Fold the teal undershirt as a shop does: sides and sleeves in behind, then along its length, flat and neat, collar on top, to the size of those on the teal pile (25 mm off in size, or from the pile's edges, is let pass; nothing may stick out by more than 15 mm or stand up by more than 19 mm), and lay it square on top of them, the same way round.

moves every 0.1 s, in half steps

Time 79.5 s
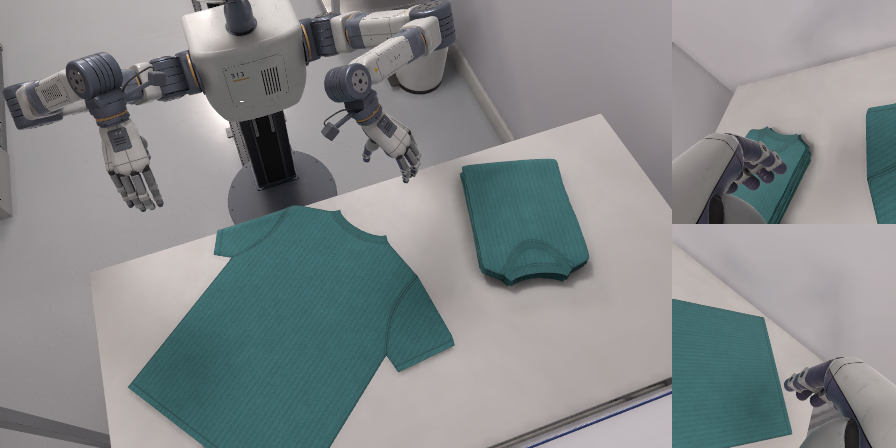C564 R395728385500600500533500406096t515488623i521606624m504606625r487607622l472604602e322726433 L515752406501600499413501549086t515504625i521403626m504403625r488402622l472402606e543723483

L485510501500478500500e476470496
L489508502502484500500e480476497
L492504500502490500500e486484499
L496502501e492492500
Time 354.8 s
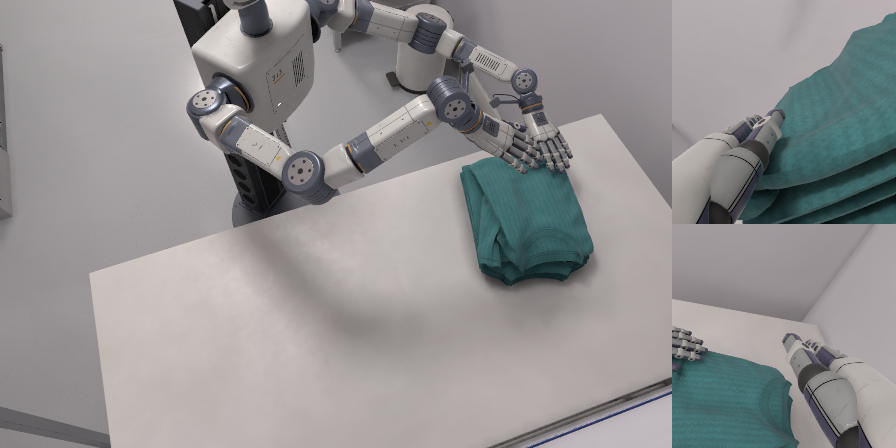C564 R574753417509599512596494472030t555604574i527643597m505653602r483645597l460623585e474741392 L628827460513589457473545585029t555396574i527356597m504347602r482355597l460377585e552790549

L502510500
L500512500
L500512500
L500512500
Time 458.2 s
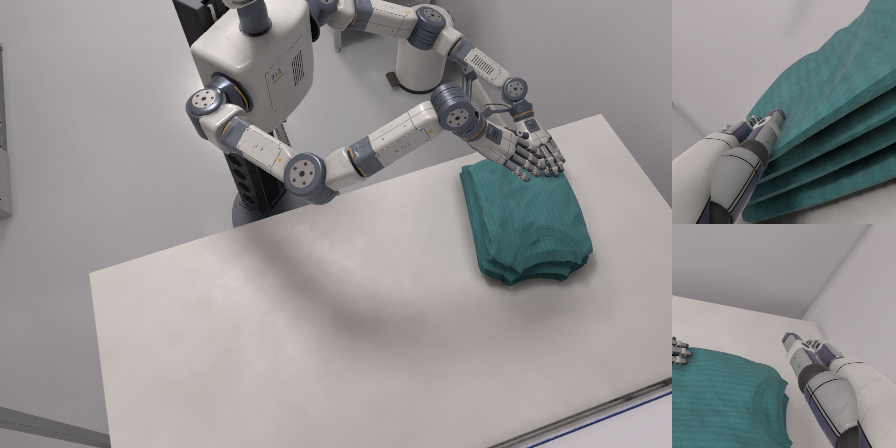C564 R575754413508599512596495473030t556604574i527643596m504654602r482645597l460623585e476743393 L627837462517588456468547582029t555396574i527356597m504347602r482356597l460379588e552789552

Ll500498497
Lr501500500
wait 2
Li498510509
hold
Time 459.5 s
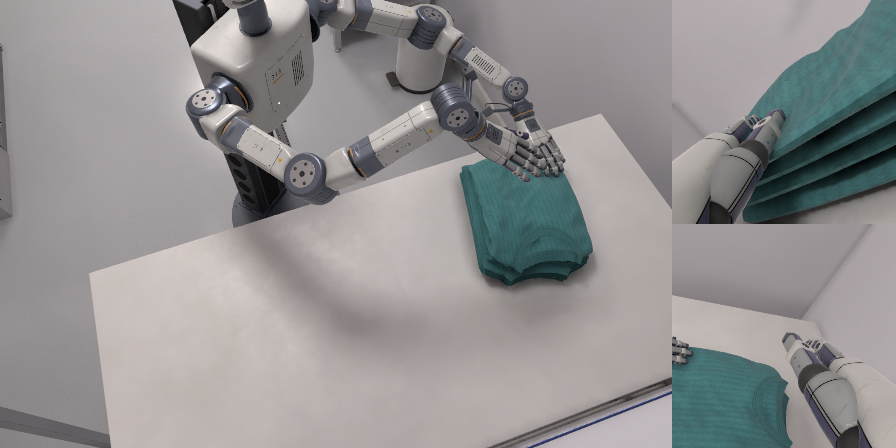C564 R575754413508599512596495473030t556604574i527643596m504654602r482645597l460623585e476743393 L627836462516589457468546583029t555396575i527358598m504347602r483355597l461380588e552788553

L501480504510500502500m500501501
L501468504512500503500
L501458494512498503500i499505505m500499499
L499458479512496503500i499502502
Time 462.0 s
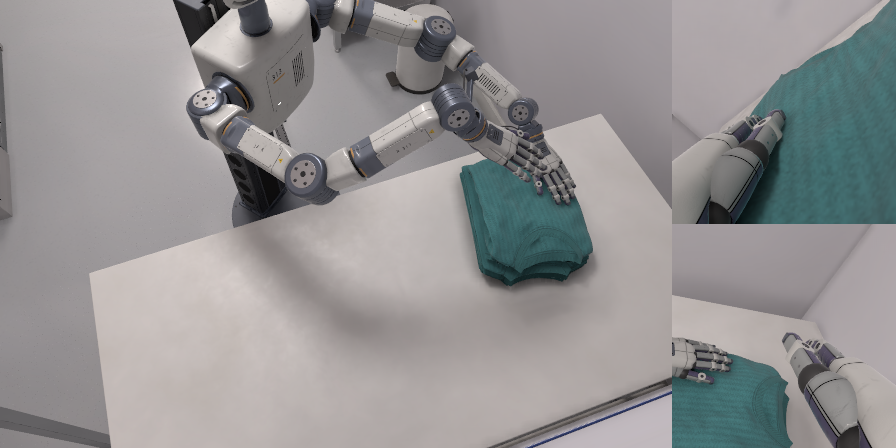C564 R575754413508599512596496473030t556604574i527643596m504654602r482645597l460623585e476743393 L628832439515594468461535585030t555396575i527356597m504347602r483355597l461380588e555779531

L500512500
L500512500
L500514500
L500516500i500501501
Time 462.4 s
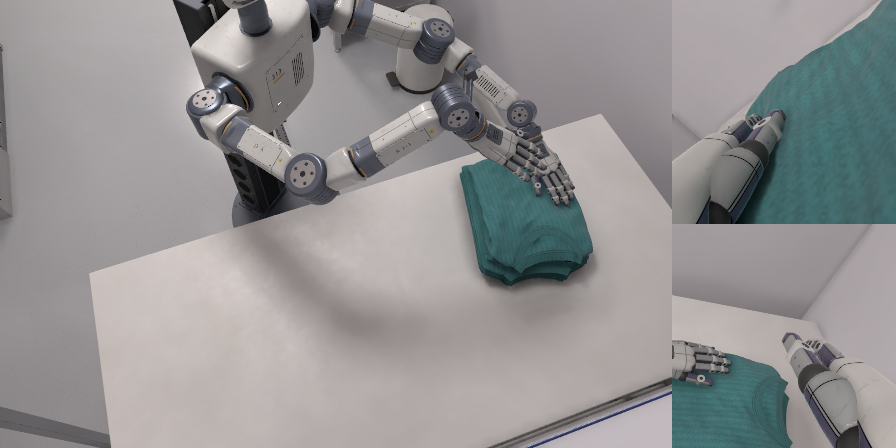C564 R575754413508599512596496473030t556604574i527643596m504654602r482645597l460623585e476743393 L628834439515593468461536585031t555396575i527355595m505346601r483355597l461379588e555780530

L500516500t501500499i500502502
L500518500
L500520500i500503504m500502502
L500522500i500504505m500503503l499498496
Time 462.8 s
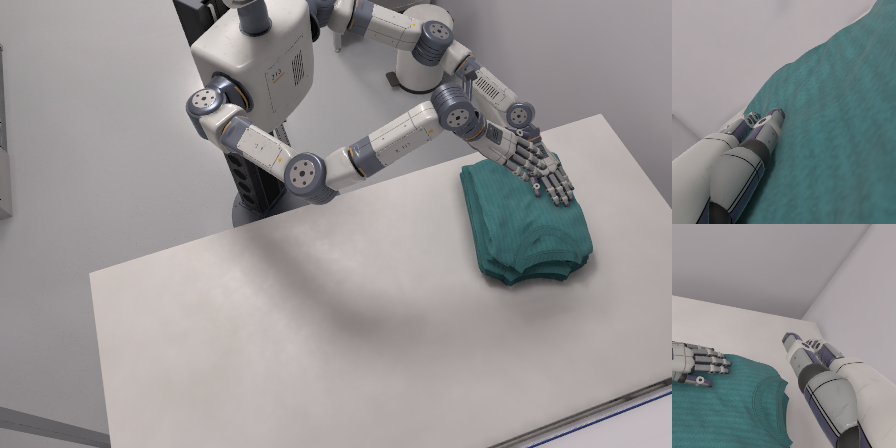C564 R575754413508599512596495473030t556604574i527643596m504654602r482645597l460623585e476743393 L628835439516593467461537584032t556396574i527354593m505344599r483355597l461379588e554782530

L500524500i500505506m500504504l499497496
L500528500505500503500t500500501i500506507m499504505r499500501l499497495
L500530502m499505506l500500498
L500534502i499508509l500500498
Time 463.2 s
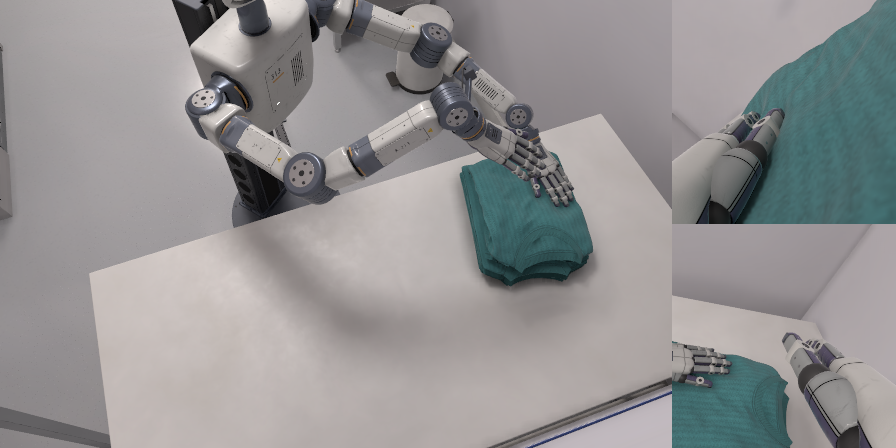C564 R575754413508599512596495473030t556604574i527643596m504654602r482645597l460623585e476743393 L628836439517592465461539583032t556396574i527353592m504344598r482354596l460379587e554784529

L501536502m499506508r500502502l500499497
L501540502t501501501i499509510m500507508r500502503l500499496
L504504499502500500500i499510511m500508509l499498495
L502504499i499511512l499496492
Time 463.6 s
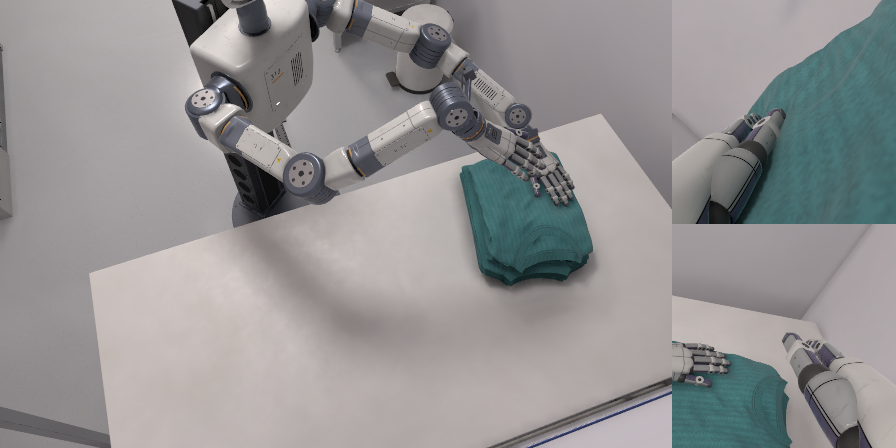C564 R574754413508599512596495473030t556604574i527643596m504654602r482645597l460623585e476743393 L628836439518591463462541583030t556396574i526355595m504346601r482355597l460378585e553785530

Lt500501501i500509510m500507507r500501500l500499498
Lm499505505r500498497l500501502
Lm499504504r500499498l500502504
L502516500l500502504
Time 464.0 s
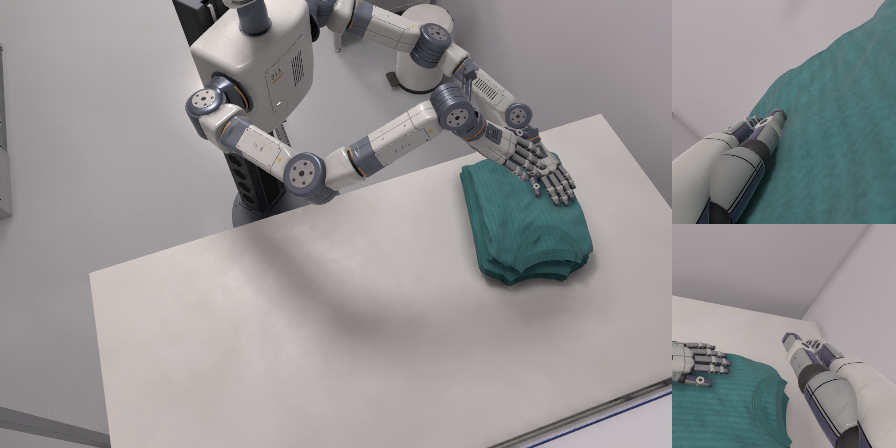C564 R575754413508599512596495473030t556604574i527643596m504654602r482645597l460623585e476743393 L628835439518591463461541582029t556397575i527357598m504348604r482354596l460377583e553785530

L502516500505500503500t500499500m500503503r500501501
Ll500500501
Li499506506m499502502
Lt500500499
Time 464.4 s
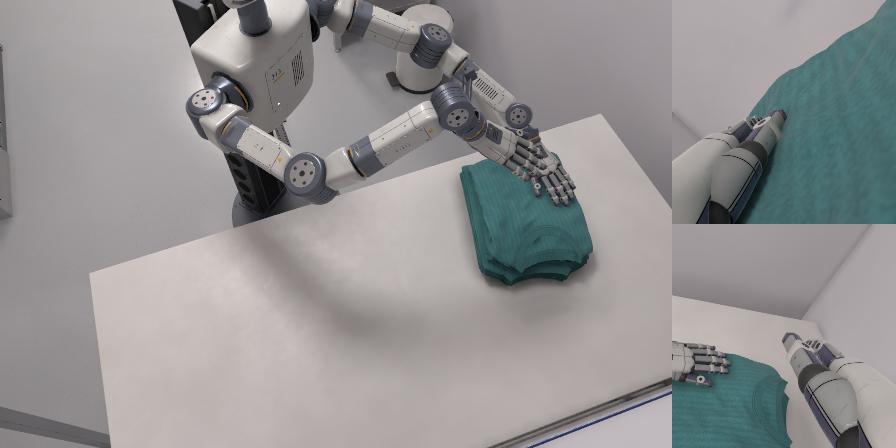C564 R575754413508599512596495473030t556604574i527643596m504654602r482645597l460623585e476743393 L628835438518591462461542582029t556396575i527357598m504348603r482355597l460377585e553785530

Lt499500500
Li499506506m500502502
L501514502m500501502
L501506502
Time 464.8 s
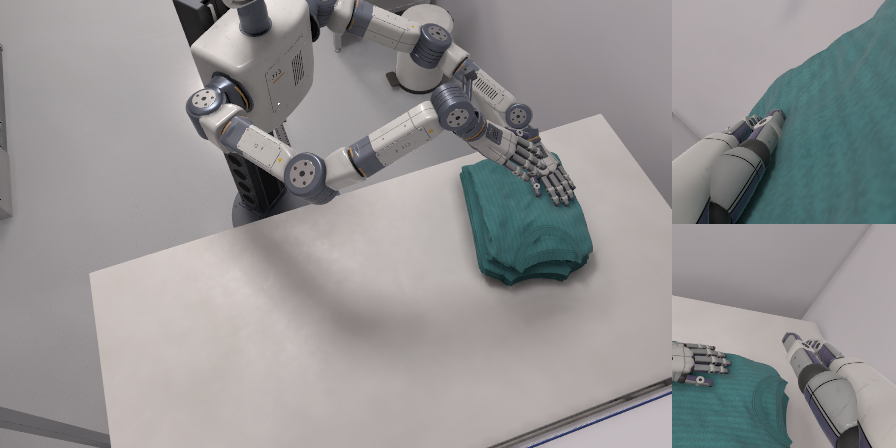C564 R575754413508599512596495473030t556604574i527643596m504654602r482645597l460623585e476743393 L628835439517591462461541582029t555396575i527357597m504347603r482355597l460377585e553785530

L501494502i499506506m500502502
L500478500503500503500i499505505
L500466498m500501500
L500456482506498501500i500502502m500498498
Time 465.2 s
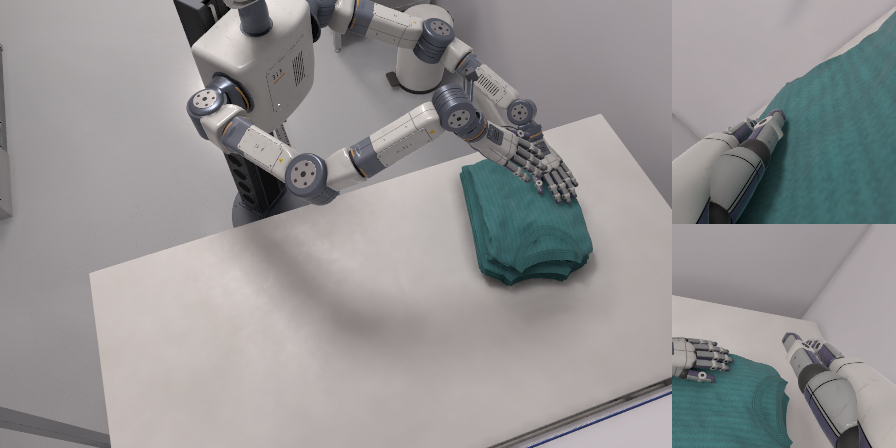C564 R575754413508599512596496473030t556604574i527643596m504654602r482645597l460623585e476743393 L628830438516592464461540583026t555396575i526362602m504349605r482355597l460377585e555781532

L497456462509496504500i500498498
L497466444509494504500i501495495m500498498
L498484438507494504500
L499502442504494501500
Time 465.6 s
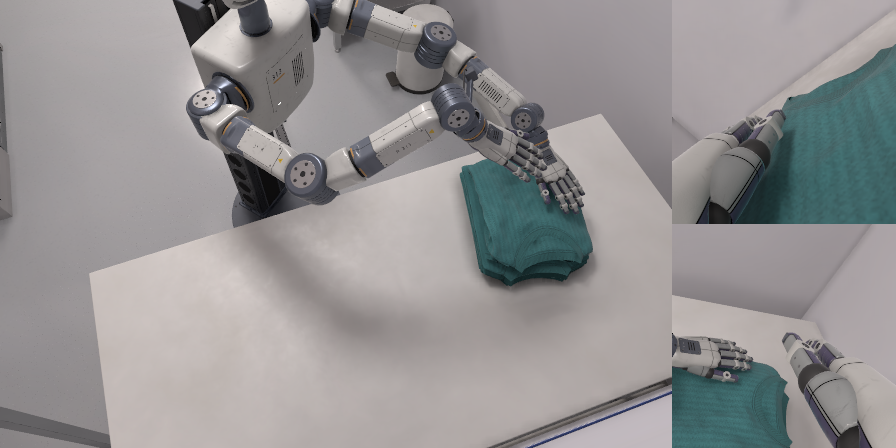C564 R575754413508599512596496473030t556604574i527643596m504654602r482645597l460623585e476743393 L628824428515594469457534583029t555396575i527358598m504347602r482355597l460377585e554775520

L501510451i500499499
L502514464499496498500
L500516473
L499512487
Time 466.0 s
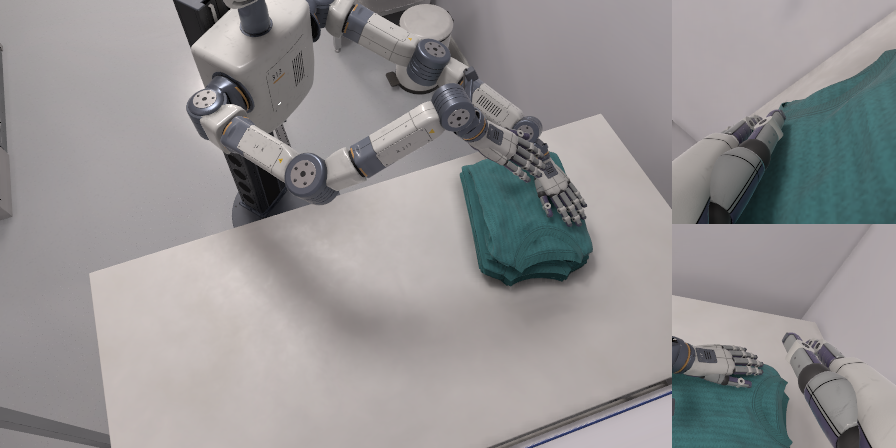C564 R575754413508599512596496473030t556604574i527643596m504654602r482645597l460623585e476743393 L628827420516594470455534582030t555396575i527357597m504347602r482355597l460377585e549775505

hold
L502500500
hold
hold
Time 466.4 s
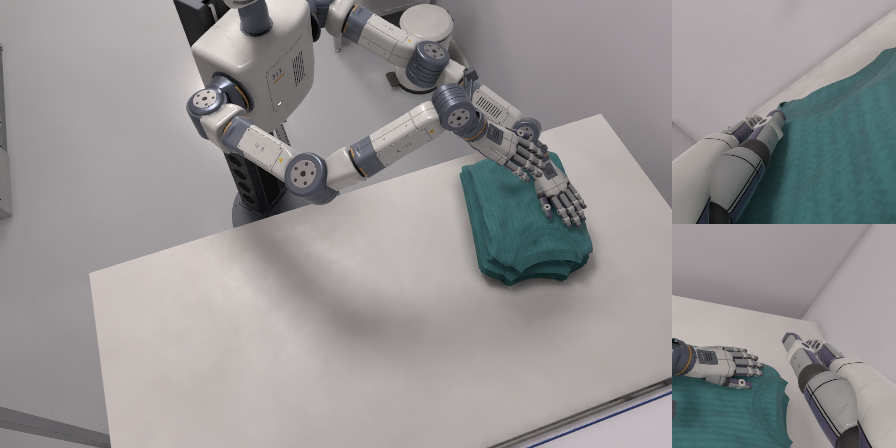C564 R575754413508599512596496473030t556604574i527643596m504654602r482645597l460623585e476743393 L628827419517594470455535582030t555396575i527357597m504347602r482355597l460377585e548775504

hold
hold
L500502500
L500506500
L500510500
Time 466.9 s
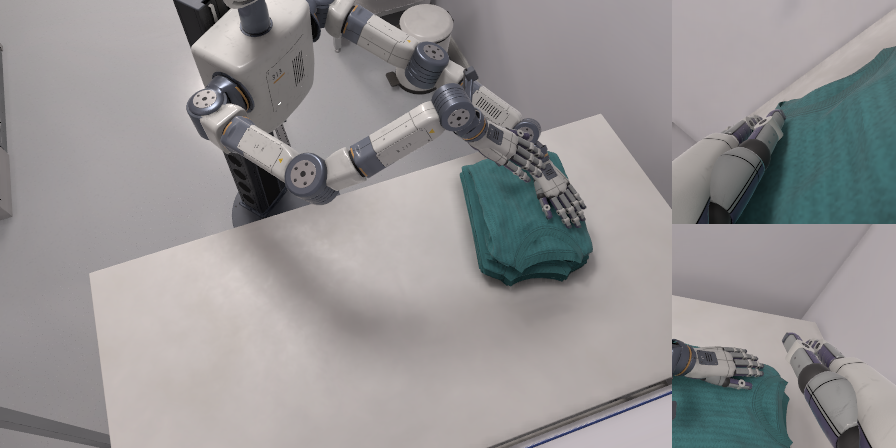C564 R575754413508599512596496473030t556604574i527643596m504654602r482645597l460623585e476743393 L628828419517594470455535582030t555396575i527357597m504347602r482355597l460377585e547775503

L500512500e483496469
L498514500e478494462
L496514501e486498472
L498512501e497502497
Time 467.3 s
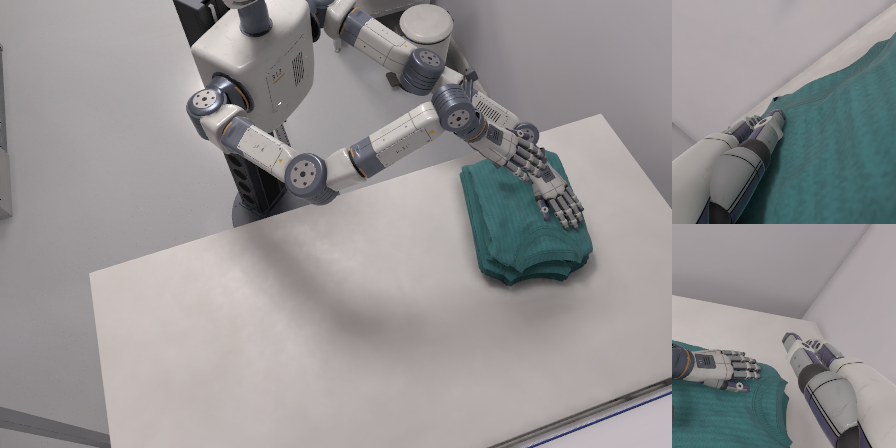C564 R575754413508599512596496473030t556604574i527643596m504654602r482645597l460623585e476743393 L628831420517594470455535582030t555396575i527357597m504347602r482355597l460377585e544775497

L500508502500498500500e504508507
Le503506505
L502502500500500500500
L500500500
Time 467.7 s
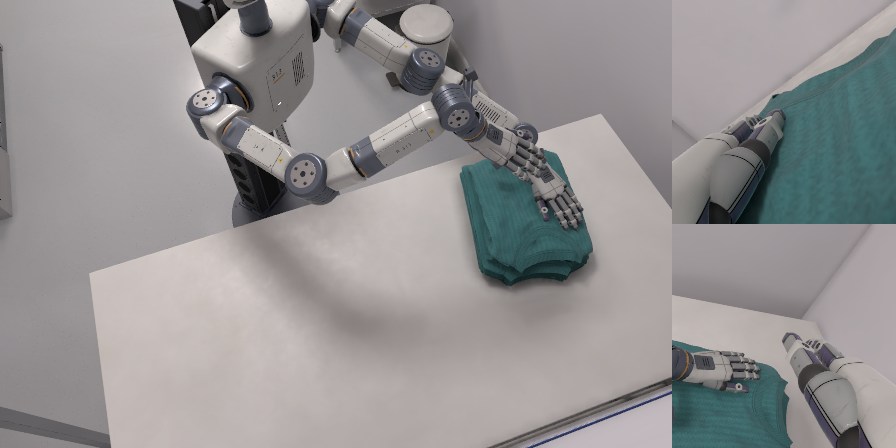C564 R575754413508599512596496473030t556604574i527643596m504654602r482645597l460623585e476743393 L628832420517594470454535582030t555396575i527356597m504347602r482355597l460377585e544776498

Le500500498
hold
L500502502
hold
